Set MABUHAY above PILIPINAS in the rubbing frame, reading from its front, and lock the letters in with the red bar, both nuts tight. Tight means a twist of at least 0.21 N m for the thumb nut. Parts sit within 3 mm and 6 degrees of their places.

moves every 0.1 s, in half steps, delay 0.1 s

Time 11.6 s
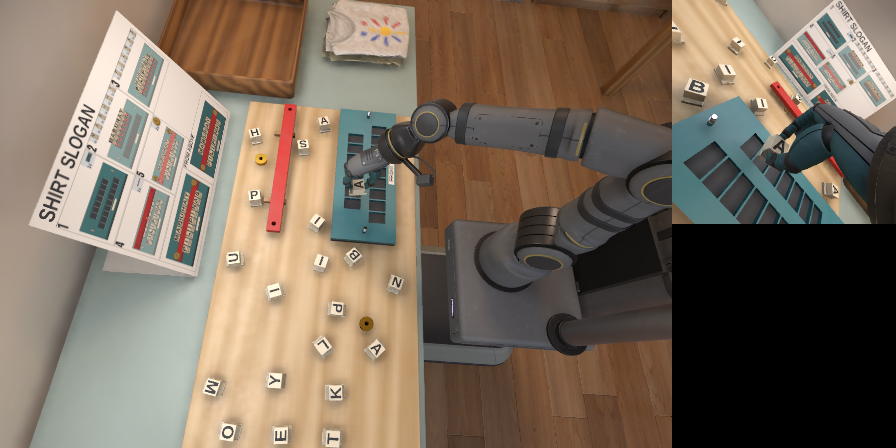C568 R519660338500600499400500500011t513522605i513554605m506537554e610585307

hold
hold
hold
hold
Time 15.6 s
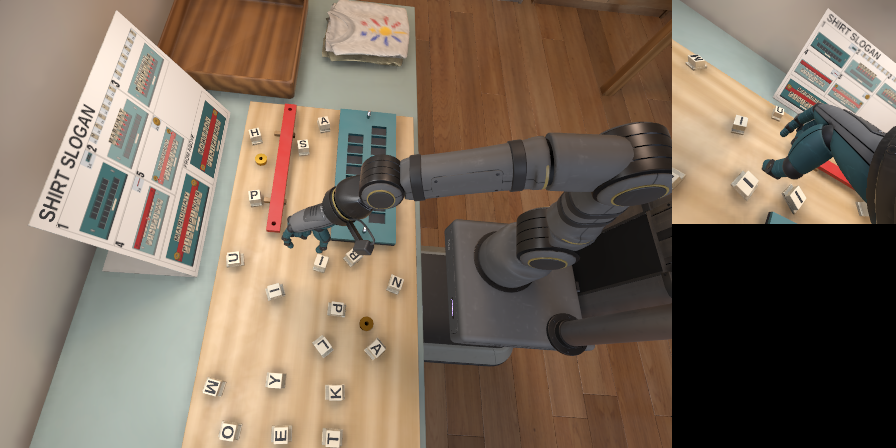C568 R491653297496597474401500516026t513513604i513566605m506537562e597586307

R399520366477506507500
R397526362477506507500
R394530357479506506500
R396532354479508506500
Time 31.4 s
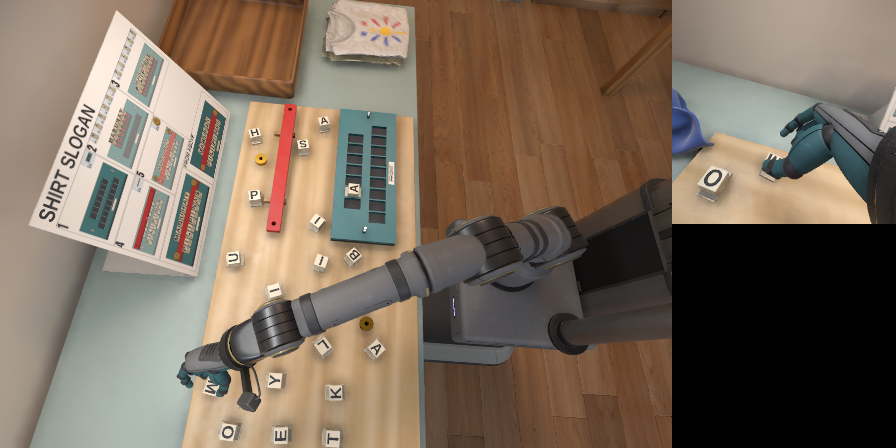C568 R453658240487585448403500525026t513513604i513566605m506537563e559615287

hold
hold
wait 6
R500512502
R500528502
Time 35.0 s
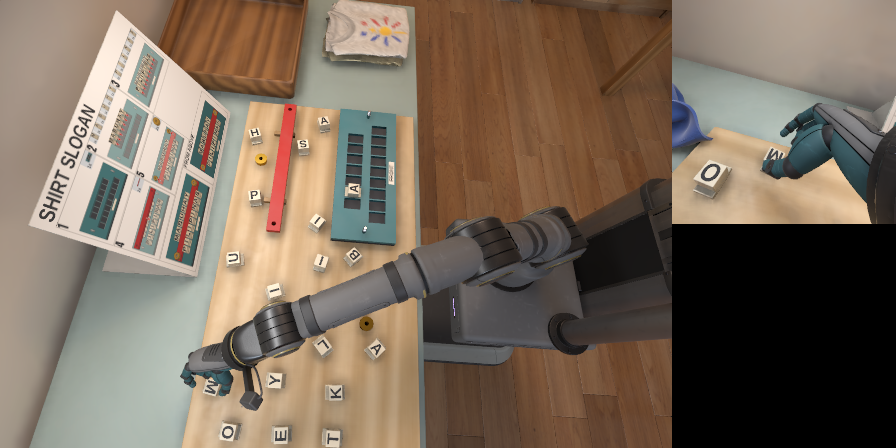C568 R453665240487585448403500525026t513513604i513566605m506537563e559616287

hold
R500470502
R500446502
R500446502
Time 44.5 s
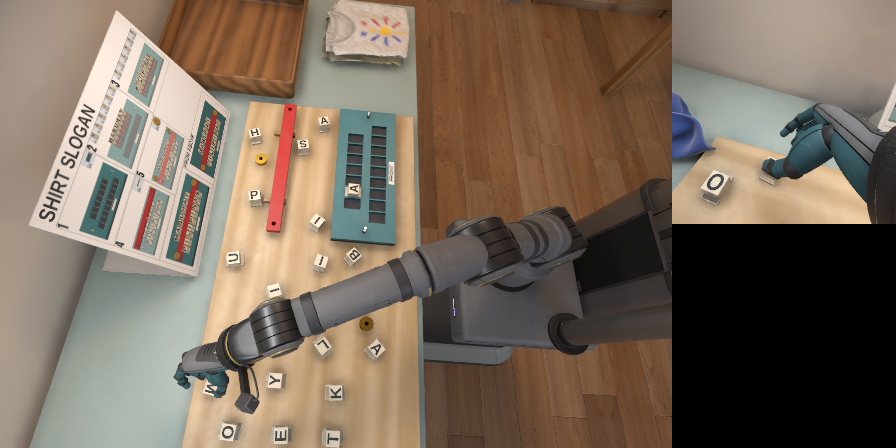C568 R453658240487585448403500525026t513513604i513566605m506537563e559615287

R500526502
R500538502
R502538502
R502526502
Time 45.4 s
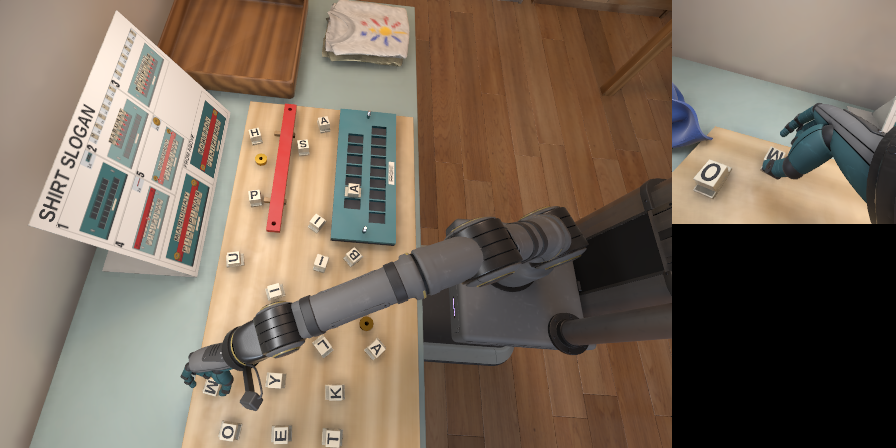C568 R453665240487585448403500525026t513513604i513566605m506537563e559616287

R500448502
R500472502
hold
hold
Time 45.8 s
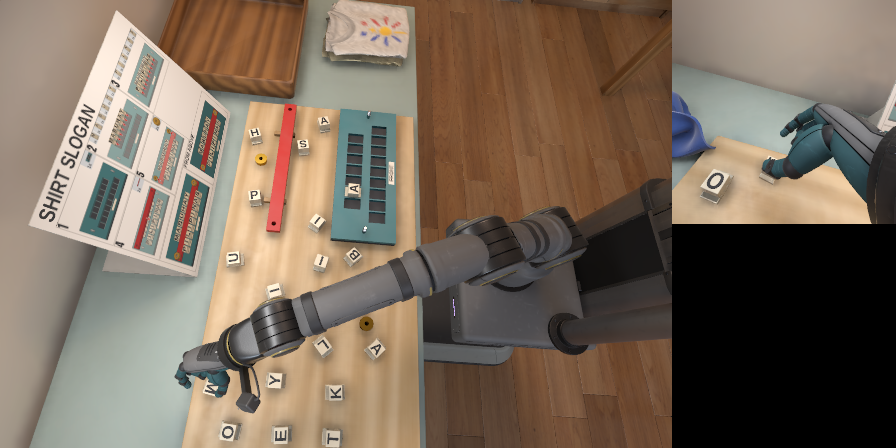C568 R453657240487585448403500525026t513513604i513566605m506537563e559615287

hold
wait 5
R500512502
R500528502
R500540500
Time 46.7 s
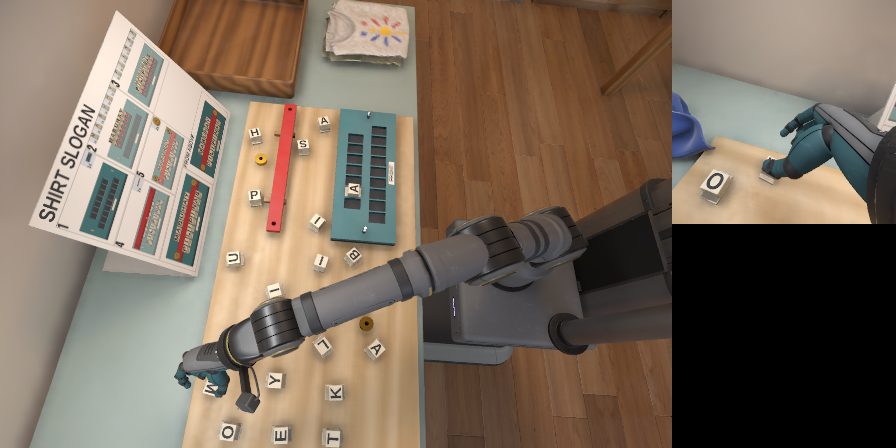C568 R453659240487585448403500525026t513513604i513566605m506537563e559615287

R500538500
R500524500
hold
R500502502
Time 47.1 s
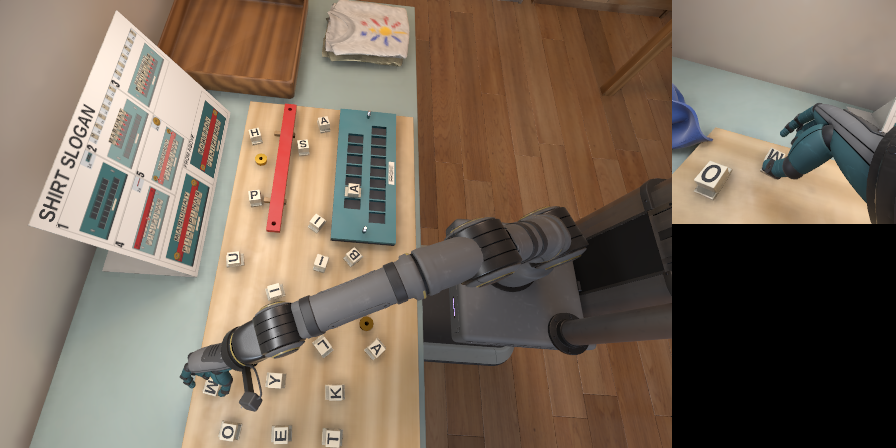C568 R453665240487585448403500525026t513513604i513566605m506537563e559616287

hold
hold
R500470502
R500446502
R500448502
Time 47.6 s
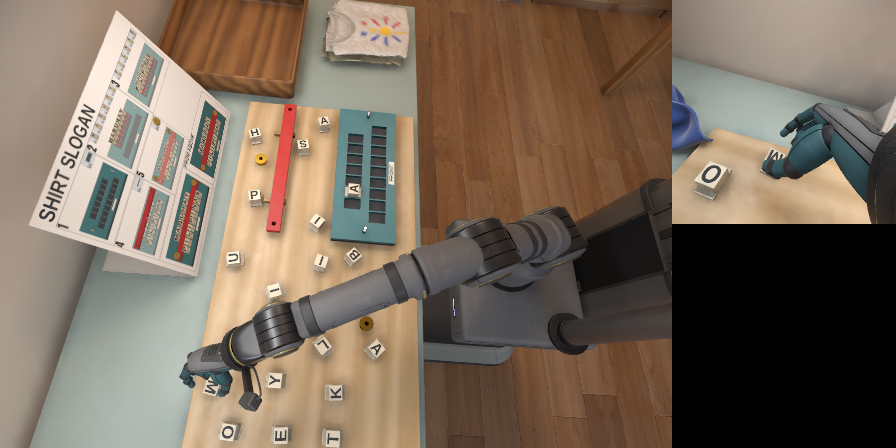C568 R453661240487585448403500525026t513513604i513566605m506537563e559616287

R500472502
hold
hold
hold
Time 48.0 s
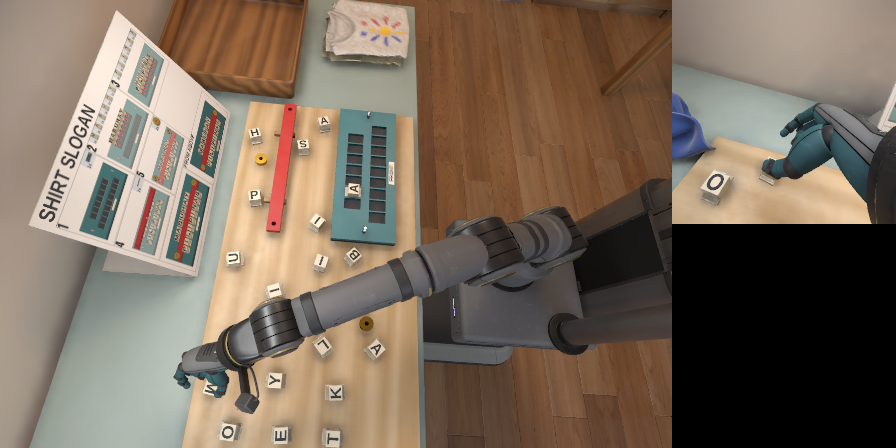C568 R453657240487585448403500525026t513513604i513566605m506537563e559615287

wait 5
R500512502
R500528502
R500538502
R502538502
R502524502
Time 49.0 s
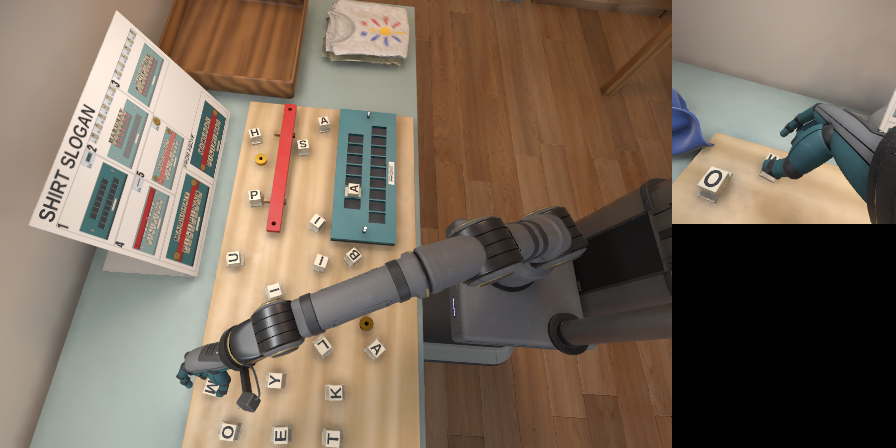C568 R453662240487585448403500525026t513513604i513566605m506537563e559616287

R500512500
hold
hold
hold
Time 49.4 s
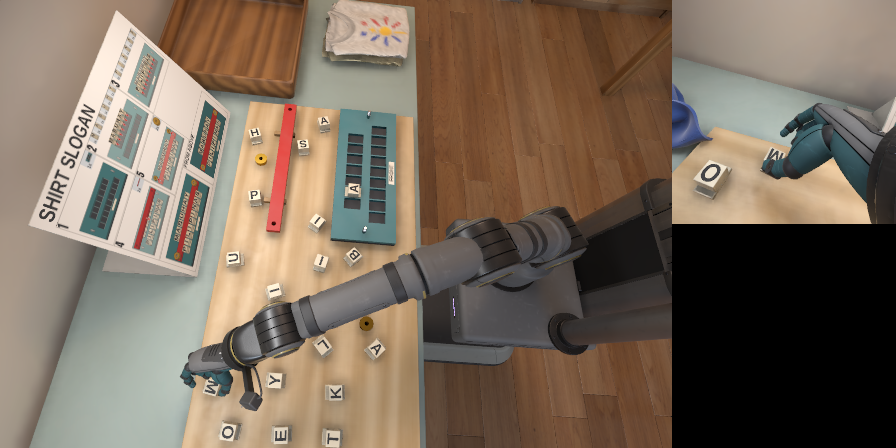C568 R453665240487585448403500525026t513513604i513566605m506537563e559616287

R500470502
R500446502
R500446502
hold
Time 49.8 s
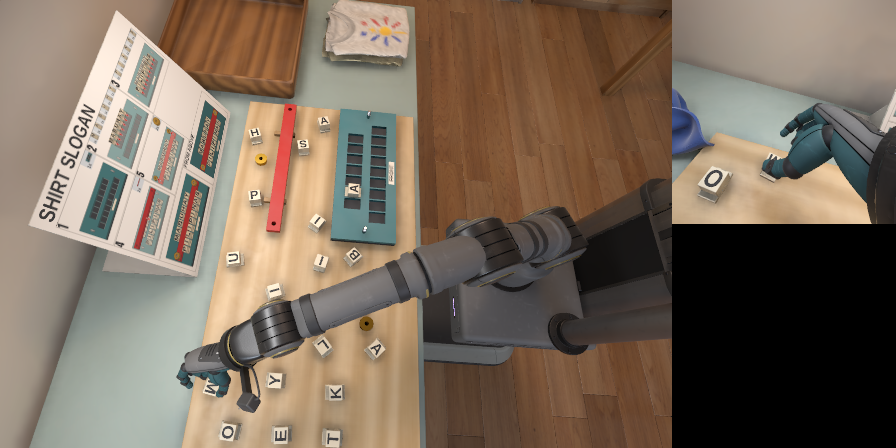C568 R453659240487585448403500525026t513513604i513566605m506537563e559616287

R500492502
hold
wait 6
R500512502
R500528502
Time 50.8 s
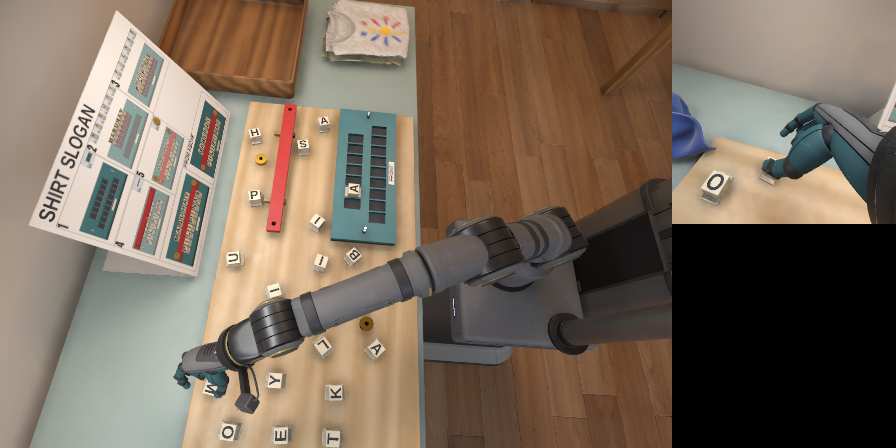C568 R453657240487585448403500525026t513513604i513566605m506537563e559615287

R500538502
R500538502
R500526502
hold
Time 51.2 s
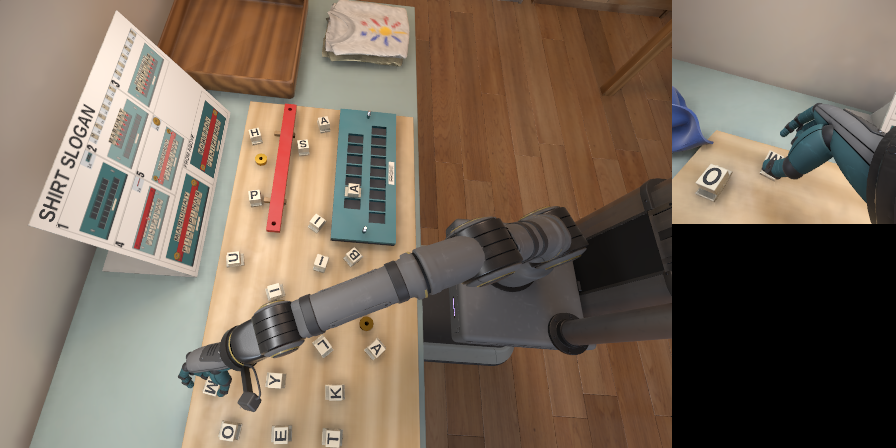C568 R453664240487585448403500525026t513513604i513566605m506537563e559616287

hold
hold
R502470500
R502446500
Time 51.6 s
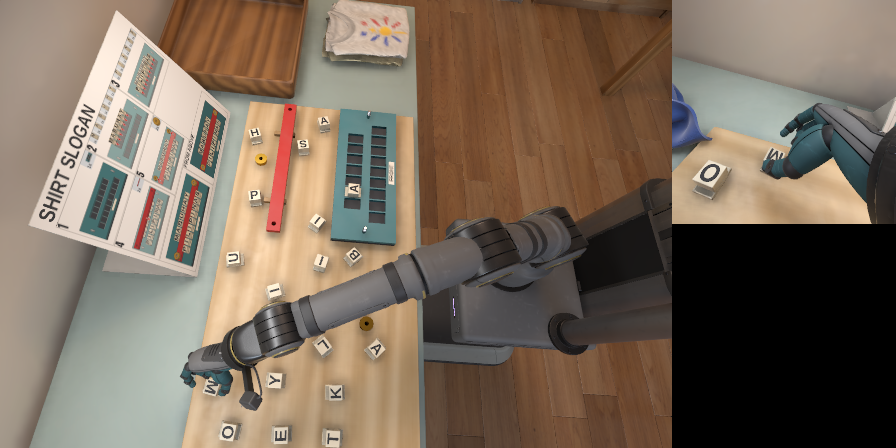C568 R453665240487585448403500525026t513513604i513566605m506537563e559616287

R500446502
hold
R500492502
hold
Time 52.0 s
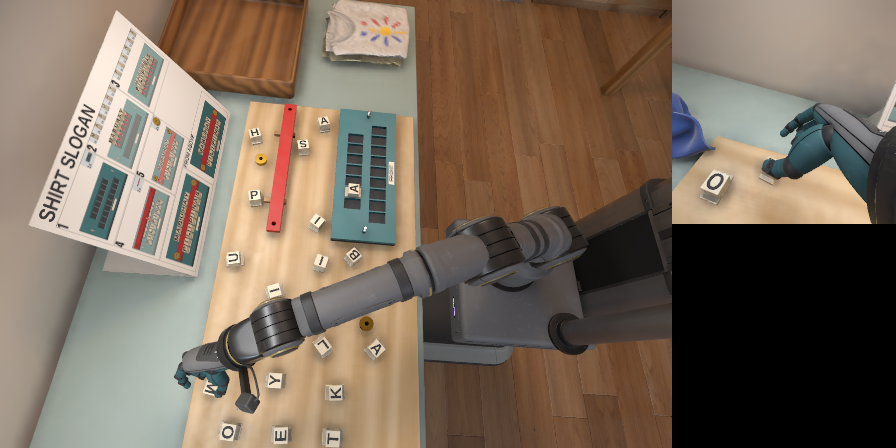C568 R453657240487585448403500525026t513513604i513566605m506537563e559615287

hold
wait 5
R500514502
R500528502
R500538502
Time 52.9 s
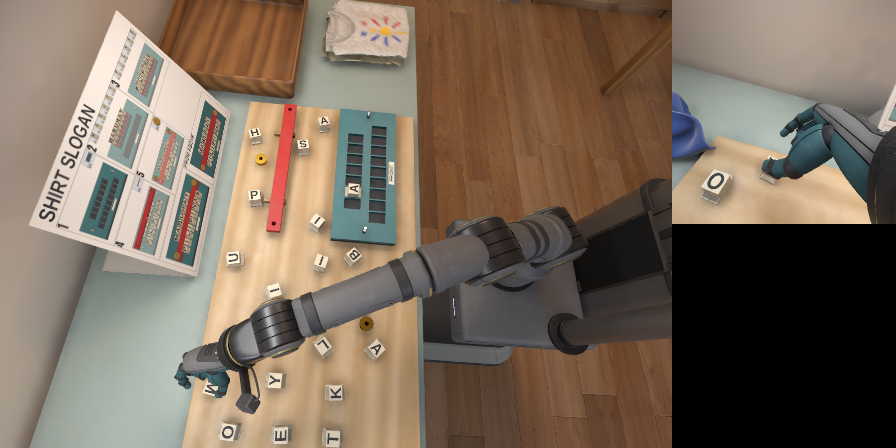C568 R453660240487585448403500525026t513513604i513566605m506537563e559615287

R500538502
R500526502
hold
hold
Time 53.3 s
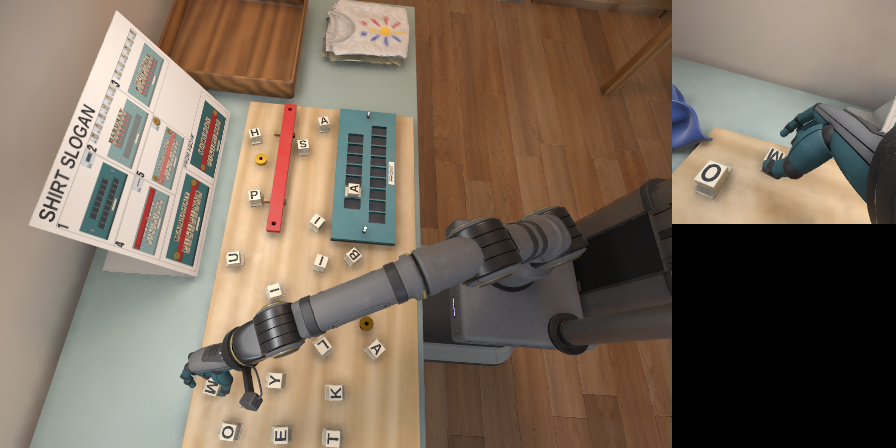C568 R453665240487585448403500525026t513513604i513566605m506537563e559616287

R500498502
hold
R500492502
R500470502
R500446502
R500450502
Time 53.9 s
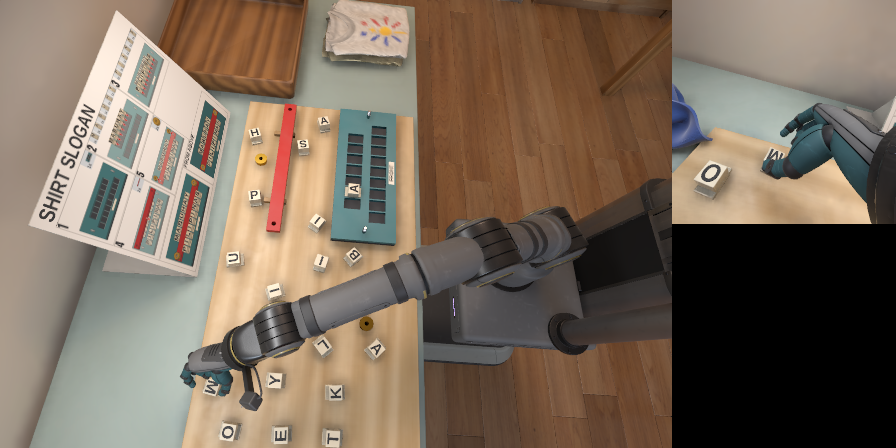C568 R453664240487585448403500525026t513513604i513566605m506537563e559616287

hold
hold
hold
hold
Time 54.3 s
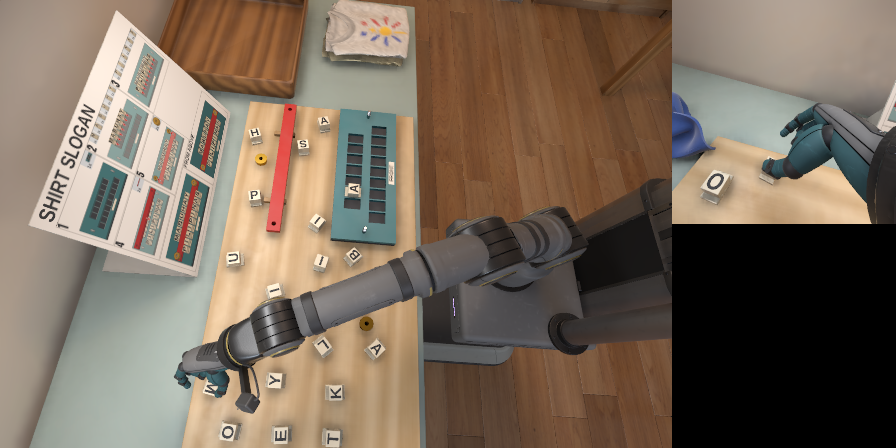C568 R453657240487585448403500525026t513513604i513566605m506537563e559615287

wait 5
R500512502
R500528502
R500538502
R500538500
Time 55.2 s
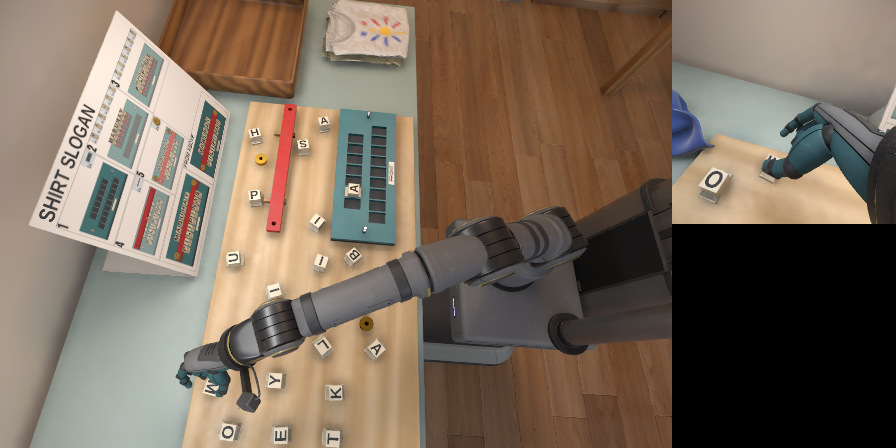C568 R453662240487585448403500525026t513513604i513566605m506537563e559615287

R500524500
hold
R500502502
hold
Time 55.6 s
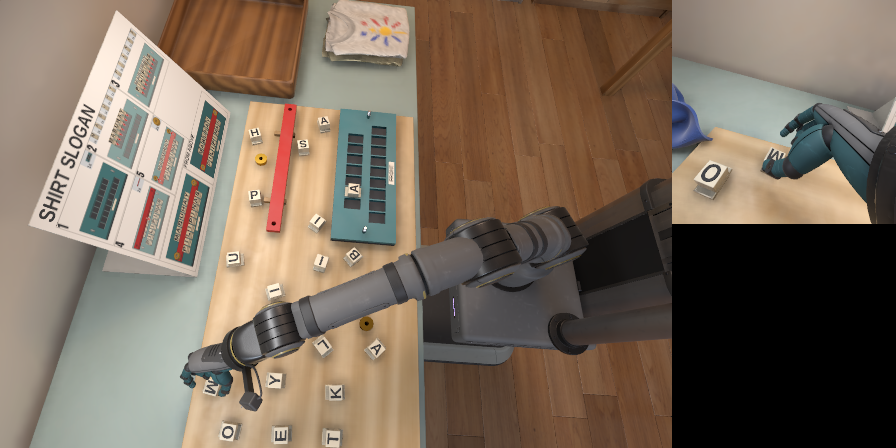C568 R453665240487585448403500525026t513513604i513566605m506537563e559616287

hold
R500470502
R500446502
R500448502
R502472502
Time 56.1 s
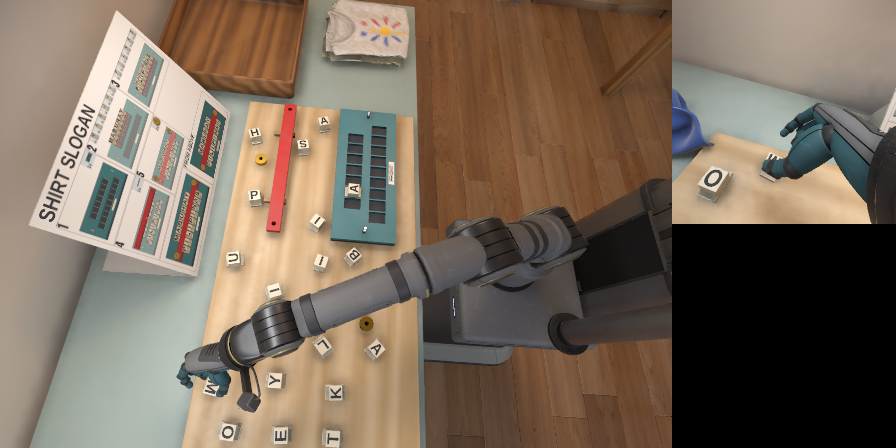C568 R453658240487585448403500525026t513513604i513566605m506537563e559615287

hold
hold
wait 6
R500512502
R500528502
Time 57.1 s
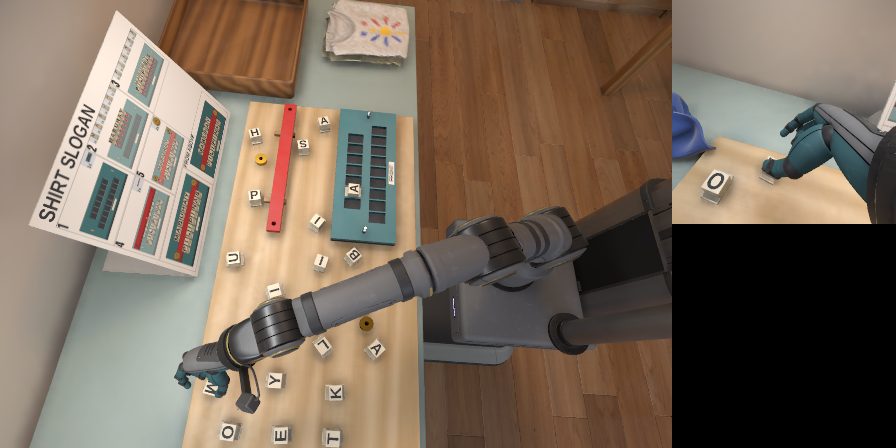C568 R454657240487585448403500525026t513513604i513566605m506537563e560615287

R500538502
R500538502
R500524502
hold
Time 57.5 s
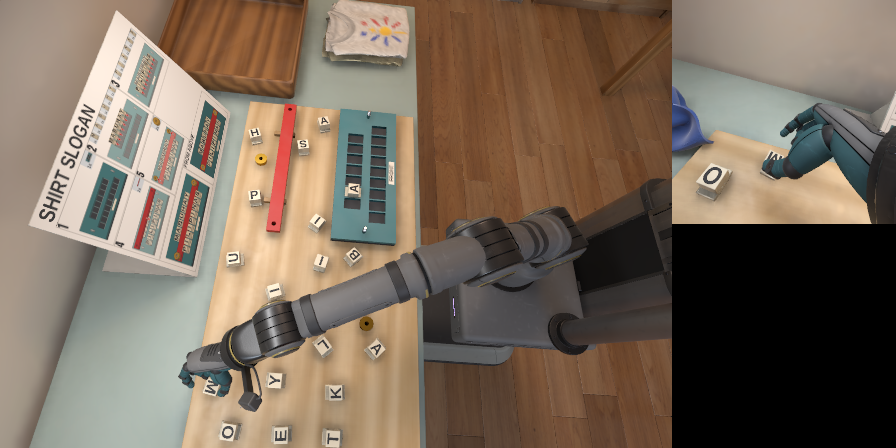C568 R453664240487585448403500525026t513513604i513566605m506537563e559616287

R500502500
hold
hold
R500470502
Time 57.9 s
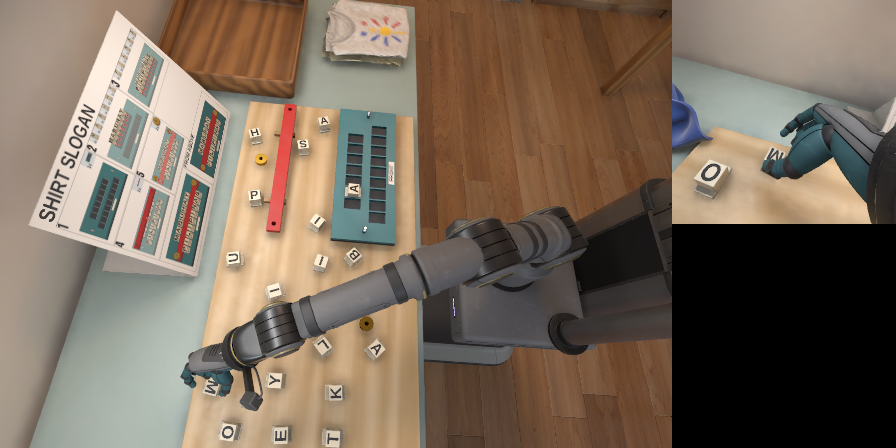C568 R453665240487585448403500525026t513513604i513566605m506537563e559616287

R500446502
R500446502
hold
R500492502
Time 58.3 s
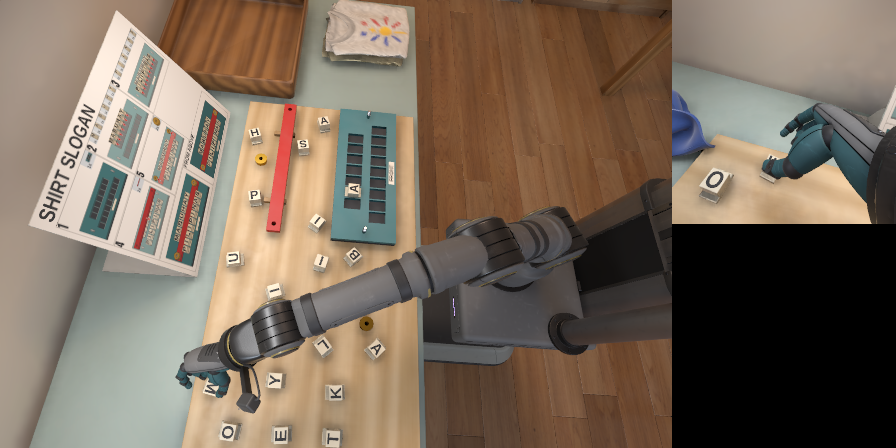C568 R453658240487585448403500525026t513513604i513566605m506537563e559615287

hold
hold
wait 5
R500512502
R500528502
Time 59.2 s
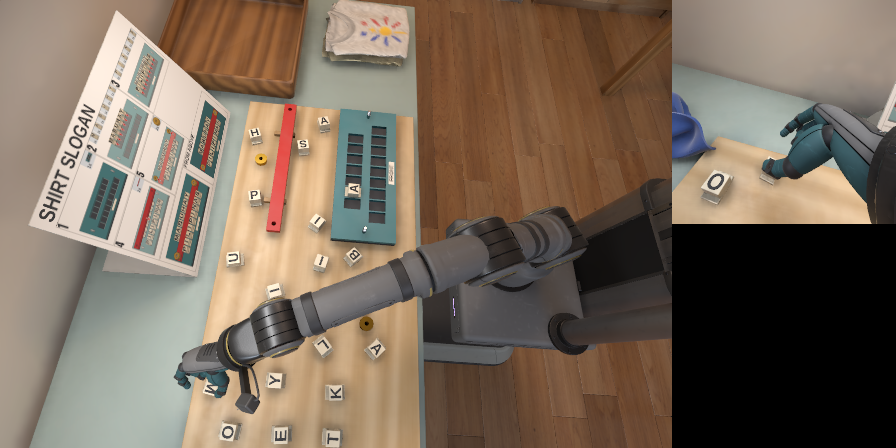C568 R453658240487585448403500525026t513513604i513566605m506537563e559615287

R500540502
R500538502
R500524502
R500512502
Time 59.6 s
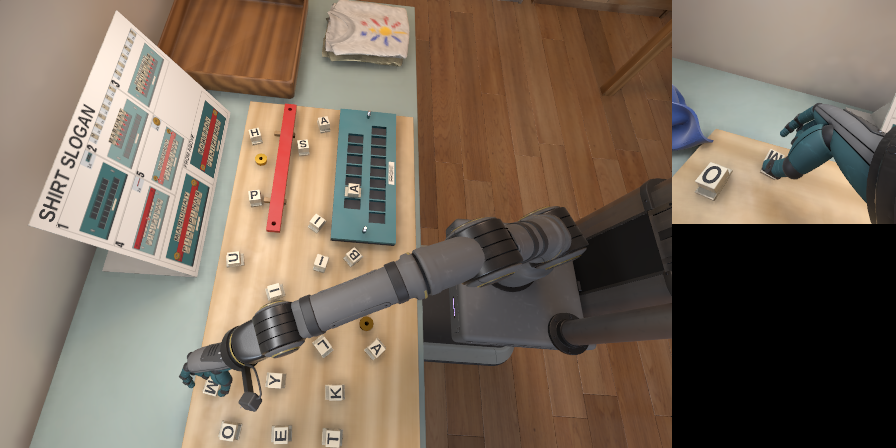C568 R453664240487585448403500525026t513513604i513566605m506537563e559616287

hold
hold
hold
R500470502
R500444502
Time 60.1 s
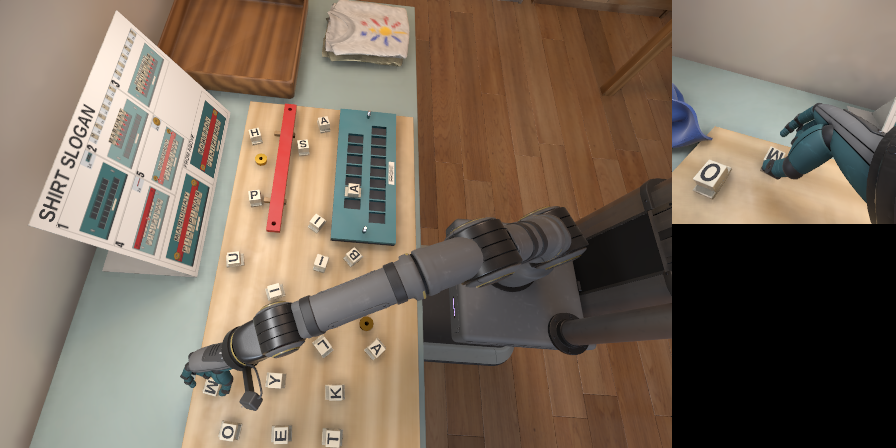C568 R453665240487585448403500525026t513513604i513566605m506537563e559616287

R500446502
hold
hold
R500498500
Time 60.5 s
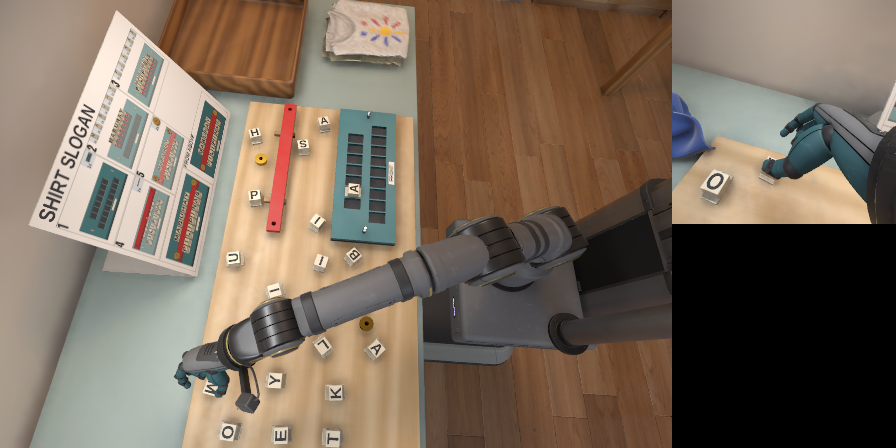C568 R453657240487585448403500525026t513513604i513566605m506537563e559615287

hold
hold
R500498502
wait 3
R500514502
R500528502
R500540502
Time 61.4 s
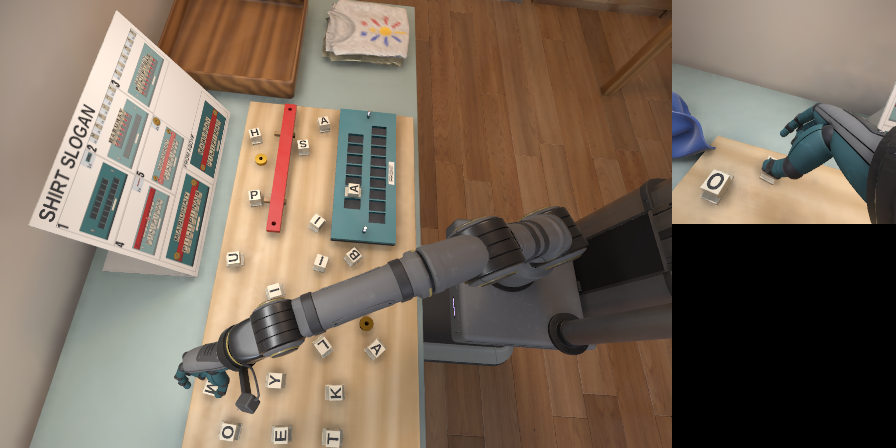C568 R453660240487585448403500525026t513513604i513566605m506537563e559615287

R500538502
R500526502
hold
hold
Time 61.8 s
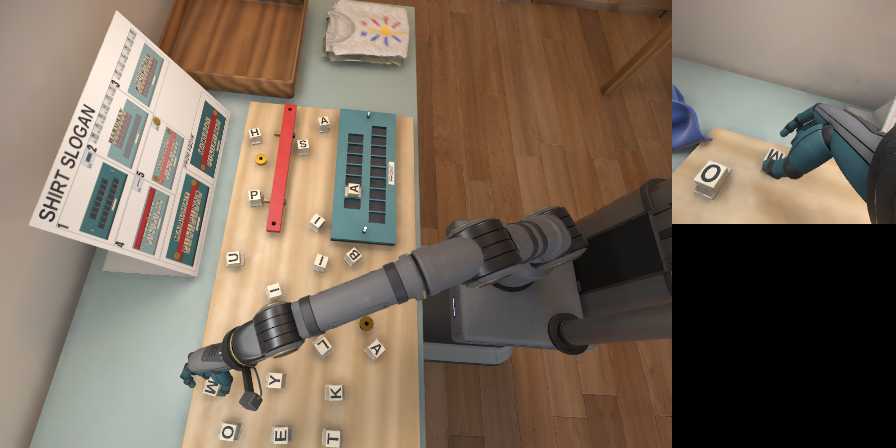C568 R453665240487585448403500525026t513513604i513566605m506537563e559616287

hold
R500470502
R500444502
R500446502
hold
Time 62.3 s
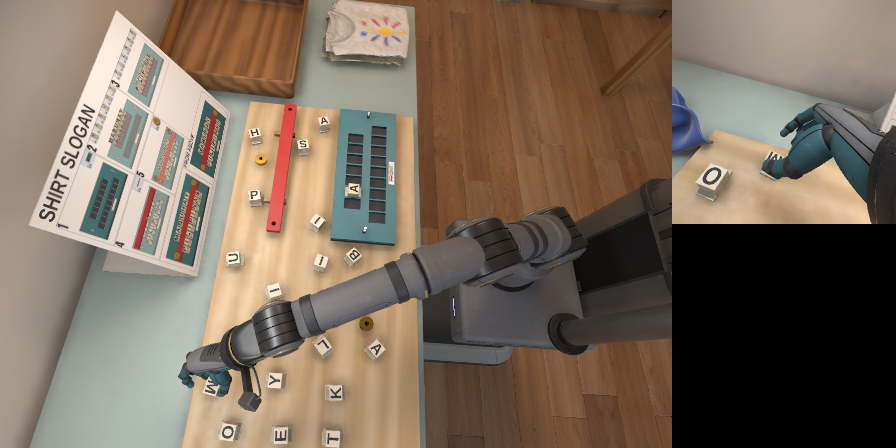C568 R453661240487585448403500525026t513513604i513566605m506537563e559615287

hold
hold
R500498502
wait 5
R500512502
R500528502
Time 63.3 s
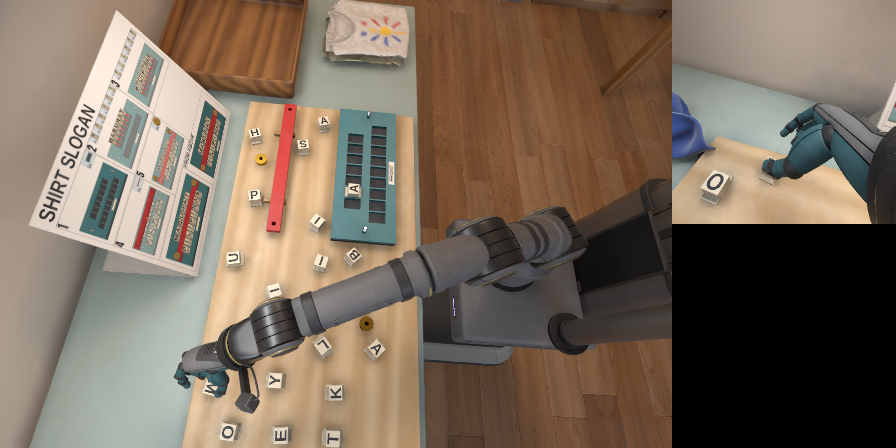C568 R453657240487585448403500525026t513513604i513566605m506537563e559615287

R500540500
R500538500
R500524500
hold
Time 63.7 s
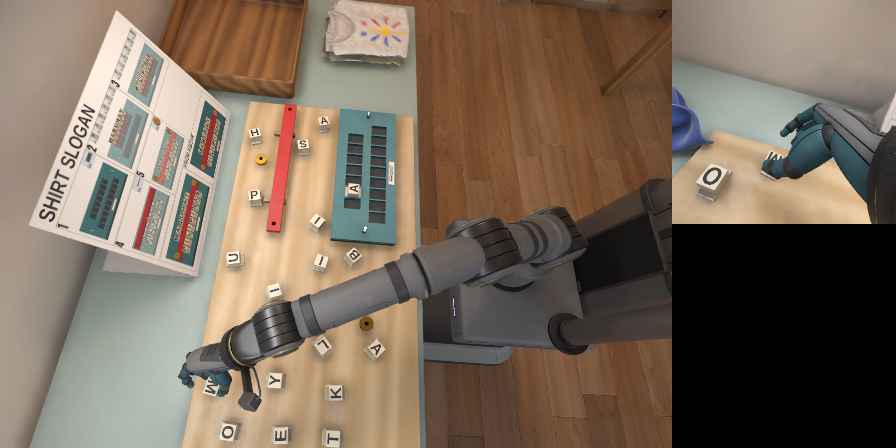C568 R453664240487585448403500525026t513513604i513566605m506537563e559616287

hold
R500500502
hold
R500494502
R500470502
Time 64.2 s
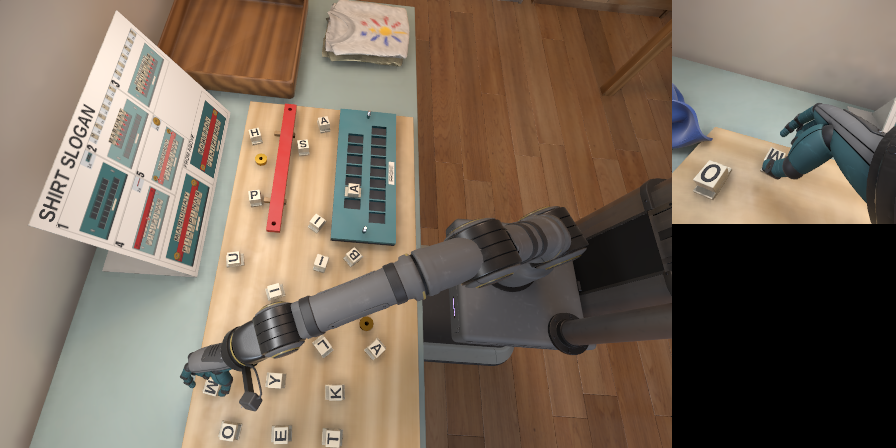C568 R453665240487585448403500525026t513513604i513566605m506537563e559616287

R500448502
R500452502
R502472502
hold
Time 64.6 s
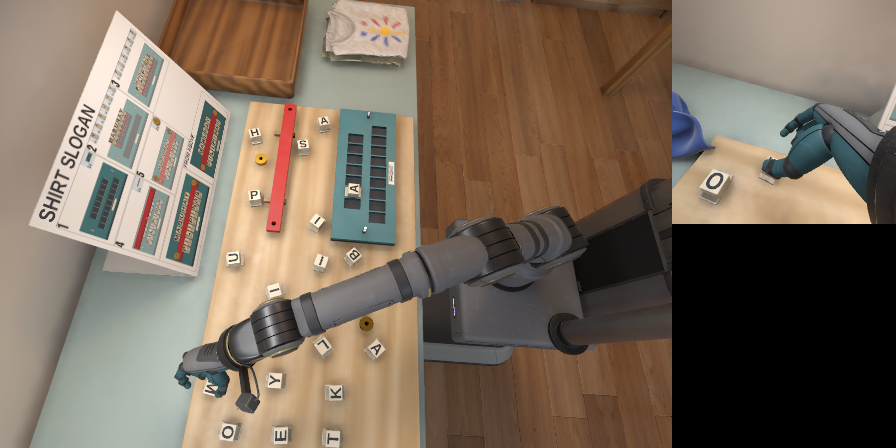C568 R453658240487585448403500525026t513513604i513566605m506537563e559615287

hold
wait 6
R500512502
R500528502
R500538502
